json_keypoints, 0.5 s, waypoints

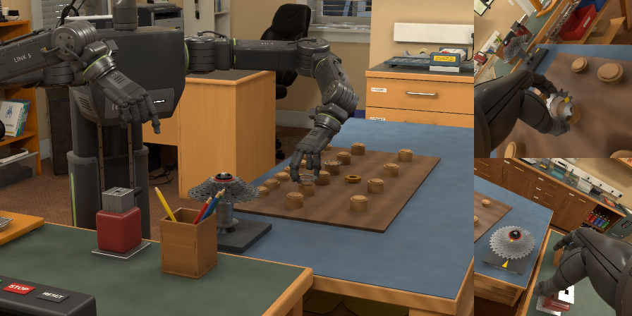R 575 -209 247, -11 27 -96, 92 39 0, 48, tips 12 -2 105, 12 80 105, 5 37 62, -8 34 55, -18 32 50. L 510 247 57, 1 -2 -100, -18 98 -3, 55, tips 12 -6 105, 20 -74 105, 5 -73 105, -8 -34 51, -18 -34 46. Base. Camera 1859 -799 557, -82 52 -26, 53 84 -1
{"right": {"points": [588.9, -241.4, 361.4, 543.9, -222.0, 246.8, 606.4, -195.7, 246.7], "thumb": [12.4, -2.1, 104.8], "index": [12.4, 80.2, 105.3], "middle": [5.3, 36.7, 62.1], "ring": [-7.9, 33.5, 55.3], "little": [-17.6, 32.5, 49.8]}, "left": {"points": [509.4, 249.8, 177.0, 503.5, 283.9, 56.1, 517.0, 209.9, 58.0], "thumb": [12.0, -5.6, 104.6], "index": [20.1, -73.7, 105.4], "middle": [5.3, -73.2, 105.5], "ring": [-8.3, -34.2, 50.9], "little": [-17.9, -33.9, 45.9]}, "base": [0.0, 0.0, 0.000]}

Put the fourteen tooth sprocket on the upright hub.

{"right": {"points": [589.1, -242.0, 361.2, 544.1, -222.5, 246.6, 606.7, -196.2, 246.6], "thumb": [12.0, -1.8, 104.7], "index": [12.4, 79.6, 105.2], "middle": [5.3, 36.7, 62.2], "ring": [-7.9, 33.5, 55.4], "little": [-17.4, 32.5, 49.2]}, "left": {"points": [574.2, 73.4, 269.8, 561.3, 98.1, 149.3, 589.5, 44.8, 150.4], "thumb": [12.5, -11.3, 104.6], "index": [19.8, -71.6, 105.5], "middle": [5.3, -69.7, 105.0], "ring": [-8.3, -35.1, 49.9], "little": [-17.1, -33.7, 46.1]}}
